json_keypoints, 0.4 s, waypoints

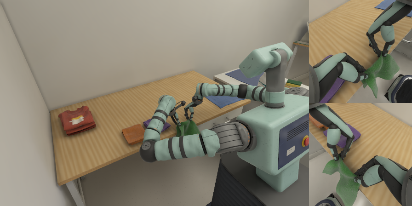R 475 107 824, -46 26 -85, 88 25 -40, 1, tips 12 31 104, 19 42 106, 4 47 103. L 475 188 824, -46 -27 -84, -88 24 40, 0, tips 15 -30 105, 18 -43 106, 4 -42 103. Base. Camera -200 691 1523, 74 -38 -55, -48 -88 -4
{"right": {"points": [530.7, 75.9, 926.2, 466.1, 104.3, 828.6, 484.9, 109.6, 820.0], "thumb": [11.9, 30.7, 104.0], "index": [18.5, 42.0, 105.5], "middle": [4.2, 47.2, 102.7]}, "left": {"points": [529.9, 220.6, 925.1, 465.8, 190.3, 827.8, 483.5, 185.4, 819.7], "thumb": [14.6, -30.0, 105.0], "index": [18.1, -43.3, 105.8], "middle": [3.6, -42.1, 103.5]}, "base": [0.0, 0.0, 0.000]}

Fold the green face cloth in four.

{"right": {"points": [579.1, 75.8, 920.0, 513.5, 104.4, 823.2, 531.0, 109.2, 814.8], "thumb": [17.6, 63.0, 86.8], "index": [13.8, 17.0, 91.1], "middle": [3.8, 41.9, 100.4]}, "left": {"points": [577.5, 220.6, 919.0, 512.6, 189.9, 822.4, 530.2, 185.1, 814.1], "thumb": [17.6, -65.5, 84.9], "index": [14.6, -19.1, 91.8], "middle": [4.6, -34.5, 98.6]}, "base": [0.0, 0.1, 0.000]}
